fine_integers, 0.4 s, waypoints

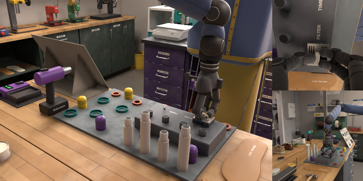R 644 154 966, 0 1 -100, -100 0 0, 6, tips 0 -15 157, 15 13 159, -15 13 159. Base. Camera 1459 473 1428, -73 -56 -39, -61 79 0
64401,15361,96565,-22106,22132,105,564,0,-1530,15712,1517,1287,15877,-1517,1282,15907,0,0,0

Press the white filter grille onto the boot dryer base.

64368,15286,96833,-22097,22137,97,0,0,-1321,15609,1517,1132,15818,-1517,1126,15849,6,2,0
